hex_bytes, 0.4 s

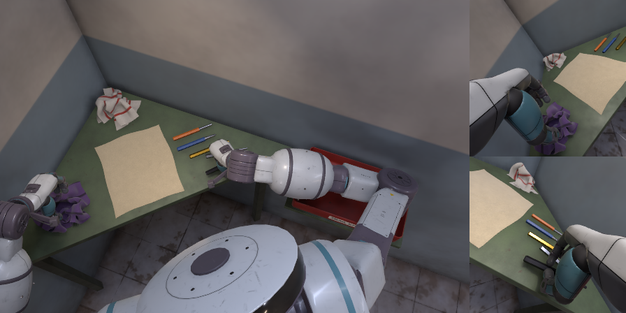R -48 1253 559, 0 100 1, -41 -1 91, 0, tips 24 43 133, 27 71 135, 9 56 79. L -509 1101 377, 0 100 0, 5 0 -100, 60, tips 21 -18 153, 30 -98 155, 6 -99 154. Base. Camera 1286, 0 90 43, 100 0 0

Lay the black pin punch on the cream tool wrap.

A878A67A07FE80681EFFF8008008008008008008008008008008008008008008007F4800800800800800800800800800800800800
